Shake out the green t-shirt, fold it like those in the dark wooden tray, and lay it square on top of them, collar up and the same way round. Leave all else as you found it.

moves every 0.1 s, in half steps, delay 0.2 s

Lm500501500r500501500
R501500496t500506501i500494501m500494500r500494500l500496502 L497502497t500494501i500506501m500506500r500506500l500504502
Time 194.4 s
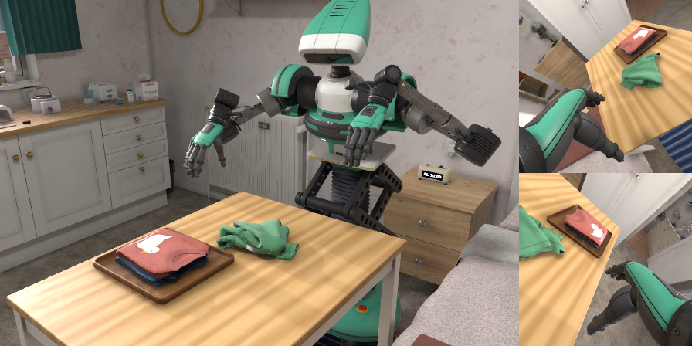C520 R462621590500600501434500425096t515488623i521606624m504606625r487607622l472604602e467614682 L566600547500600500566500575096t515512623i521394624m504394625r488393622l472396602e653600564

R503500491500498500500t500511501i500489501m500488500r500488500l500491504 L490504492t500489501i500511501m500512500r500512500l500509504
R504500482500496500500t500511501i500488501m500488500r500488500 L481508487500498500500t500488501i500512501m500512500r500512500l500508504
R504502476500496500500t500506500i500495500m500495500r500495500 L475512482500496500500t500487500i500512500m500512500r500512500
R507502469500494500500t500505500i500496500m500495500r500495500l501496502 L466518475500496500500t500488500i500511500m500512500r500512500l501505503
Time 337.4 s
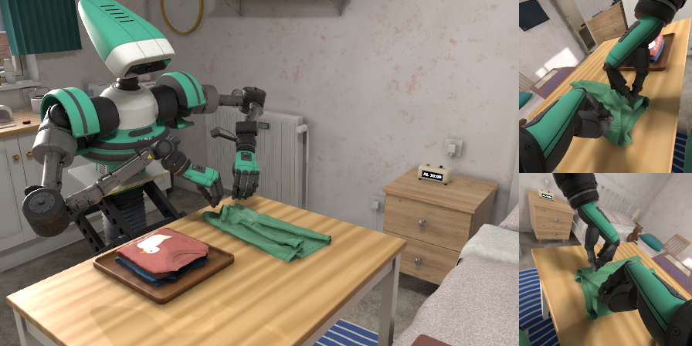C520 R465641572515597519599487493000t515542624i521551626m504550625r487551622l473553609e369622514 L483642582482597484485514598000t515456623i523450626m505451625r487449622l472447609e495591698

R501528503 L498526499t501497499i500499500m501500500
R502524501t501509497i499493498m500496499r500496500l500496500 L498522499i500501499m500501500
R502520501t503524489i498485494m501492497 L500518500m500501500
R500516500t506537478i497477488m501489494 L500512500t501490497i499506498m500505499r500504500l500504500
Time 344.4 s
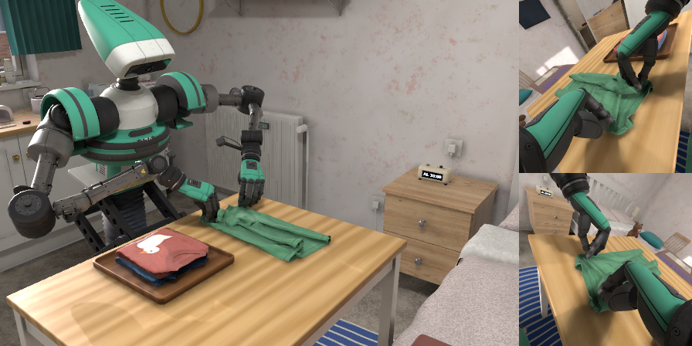C520 R462649568515597520599486493000t515547622i522551626m506548625r487547622l472549609e360622514 L486649586482597483484514598000t513454622i521452625m505450626r487453622l472451609e493590701

R499484502494500504500 L497484501504502495500
R499486502492500505500e525490494 L496486501507502492500
R497486501491500507500m499490494r500504500l500504500 L497488503507502492500t506477488i498514493m500507495r500496500l500496500
R497488501491500507500 L497488503508504490500t504484492i499510496m499505497
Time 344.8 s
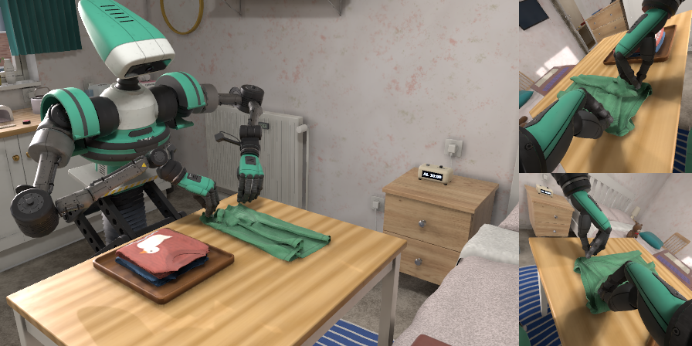C520 R462645568513598517599488493000t515547622i522551626m506548625r487547622l472549609e362621513 L486645586484598485486512598000t513454622i521452625m505450626r487453622l472451609e493589701

R497490503488500509500l500503500 L496490505508504490500t502493496i500505498m499502498r500497500
R495492502488498509500t505527484i498481490m499493495 L494492504508504490500t501496498i499503499m499501499
R493492502491498507500t503519490i498486494m498495497 L495492507508502490500t500503500i500499500m500499500
R494494500491500507500t502511494i500490496m498498498 L495492507508502490500
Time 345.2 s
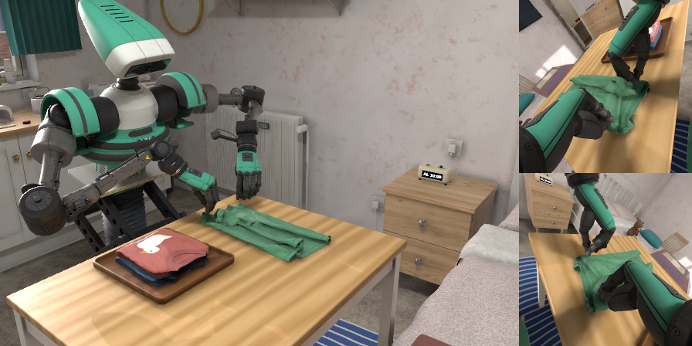C520 R461643568508599510600493494000t514547622i522551626m506549625r487551622l472553609e368620512 L485643587490599491489508599000t513455622i523452625m503450625r487449622l472448609e494590700

R493496502491500507500t501502498i501495498m499500500 L495494507507504492500e505494493
R493496502492500505500t500495500i499500500m500502501 L494498506506504494500
R493498502492498504500 L496498505505502493500
R496498501494498504500 L496500505504502495500m500501500
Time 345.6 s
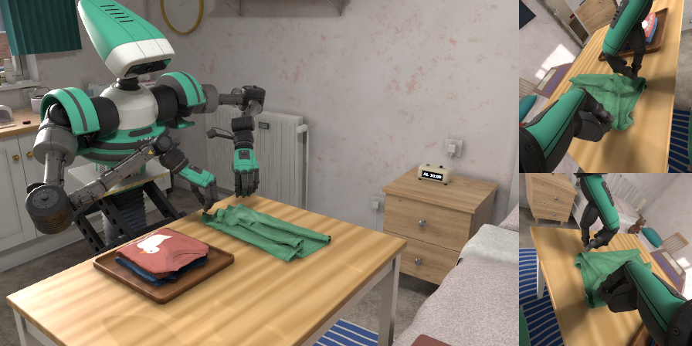C520 R459642568503600504600497494000t514546621i524550625m503549625r487551622l472553609e372619512 L485642588496600497491503600000t512459623i522452625m503449625r487449622l472447609e495589699

R496498501 L499498504503502497500
R497498501497500503500i500499500 L497498503
Rm501500500 L497498501501500498500
R500500500 L499500502
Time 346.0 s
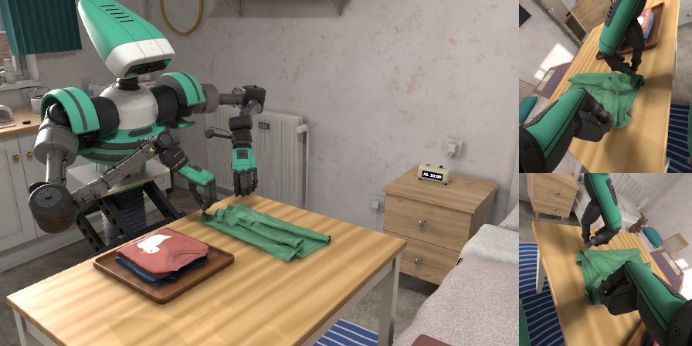C520 R458642568501600501600499495000t513543622i522551626m503551625r487551622l472553609e374618512 L484642589499600499493501600000t512459623i522452625m503449626r487449622l472447609e495589698

Ri499498500m501499500
Rt501501501 Lm501501499
Li501497501
Rt501495501i500505501m500505500r500505501l499505501 Lt501504500i501492502m500496500r500494501l499494501
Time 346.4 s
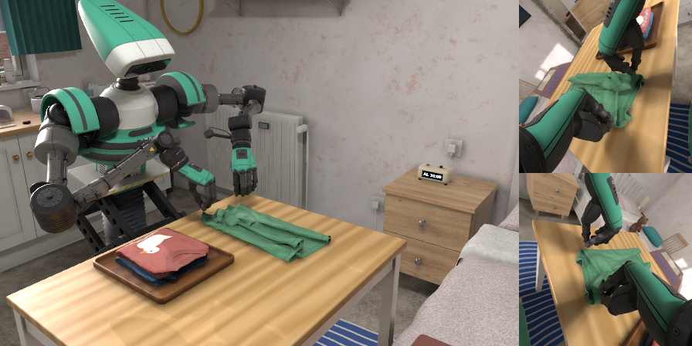C520 R458642568500600500600500495000t513542622i522550626m504550626r487551622l472553609e375618512 L484642589500600499493501600000t512459623i522452625m503450626r487449622l472447609e495589698

Rt500485501i501515502m500515500r500515501l499515501 Lt501515501i501482503m500484502r500485501l499486501
Rt500478501i502520501m500518500r500520501l500518501 Lt501521501i501477502m500481501r500480501l500481500
Rt500482501i500518500m500513499r500514499l500513500 Li500478500m500487499r500487499l501487499
Ri499510499m500510500r500509499l501508499 Li499491498m500490499r500491499l501492499
